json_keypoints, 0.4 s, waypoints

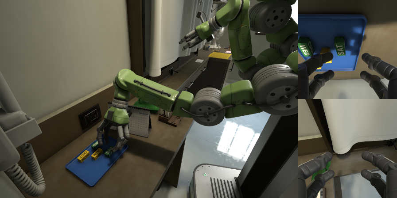R 381 -279 358, 68 -39 -62, -50 -86 0, 50, tips 19 -33 146, 18 33 146, -18 33 146, -18 -33 147. L 638 200 64, 14 51 -85, -94 33 5, 50, tips 18 33 147, 18 -33 147, -18 -32 146, -18 33 146. Camera 413 555 505, 17 -84 -51, -98 -20 0
{"right": {"points": [299.0, -232.2, 432.3, 398.2, -248.9, 358.0, 362.9, -309.8, 358.0], "thumb": [18.5, -33.2, 146.5], "index": [18.4, 33.2, 146.5], "middle": [-18.4, 33.3, 146.5], "ring": [-18.4, -33.3, 147.0]}, "left": {"points": [621.6, 138.3, 166.0, 605.1, 211.3, 66.0, 670.9, 188.5, 62.7], "thumb": [18.5, 32.6, 146.9], "index": [18.4, -33.1, 146.8], "middle": [-18.4, -32.4, 146.3], "ring": [-18.4, 32.8, 146.4]}}

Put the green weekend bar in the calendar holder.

{"right": {"points": [298.6, -232.1, 432.4, 397.8, -248.9, 358.1, 362.5, -309.7, 358.0], "thumb": [18.5, -34.0, 146.6], "index": [18.4, 33.1, 146.5], "middle": [-18.4, 33.3, 146.1], "ring": [-18.4, -33.2, 147.0]}, "left": {"points": [638.8, 141.3, 166.0, 618.7, 207.4, 61.8, 686.7, 191.5, 62.0], "thumb": [18.5, 32.7, 146.9], "index": [18.4, -33.4, 146.9], "middle": [-18.4, -32.1, 146.5], "ring": [-18.4, 32.9, 146.4]}}
